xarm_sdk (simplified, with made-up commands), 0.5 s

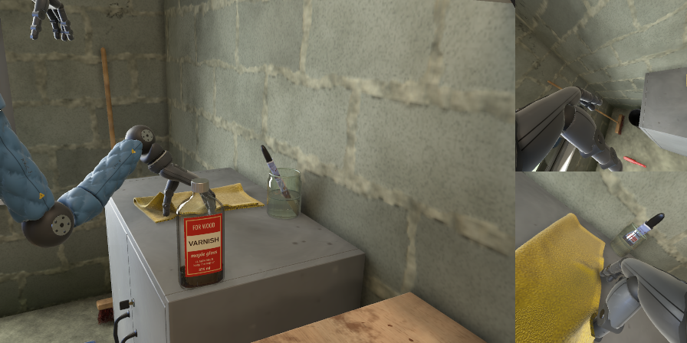R 459 -467 20, -4 -5 -100, 49 -87 3, 96, tips 18 -8 122, 29 106 123, 6 107 125, -18 107 121. L 495 -57 452, 0 0 -100, -100 0 0, 96, tips 17 13 122, 29 -106 123, 6 -107 125, -18 -107 121. Camera -504 -958 448, 91 29 -29, 31 -95 2
right.set_servo_cartesian([458.6, -467.2, 20.2, 178.5, 3.5, 29.3])
right.set_gripper_position(850)
right.move_thumb(17.5, -8.0, 122.4)
right.move_index(29.1, 106.3, 123.4)
right.move_middle(5.6, 106.6, 124.6)
right.move_ring(-18.0, 106.8, 120.8)
left.set_servo_cartesian([495.3, -57.2, 451.5, 179.8, 0.1, -90.0])
left.set_gripper_position(850)
left.move_thumb(16.8, 12.6, 122.0)
left.move_index(29.1, -106.0, 123.5)
left.move_middle(5.6, -106.9, 124.6)
left.move_ring(-18.0, -107.0, 121.0)

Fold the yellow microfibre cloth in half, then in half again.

right.set_servo_cartesian([434.9, -491.8, 54.3, 178.3, 3.5, 29.2])
right.move_thumb(16.5, -12.3, 121.4)
right.move_index(29.3, 106.5, 123.5)
right.move_middle(5.6, 106.8, 124.6)
right.move_ring(-17.6, 106.8, 120.8)
left.set_servo_cartesian([495.2, -57.3, 451.7, 179.9, 0.1, -90.0])
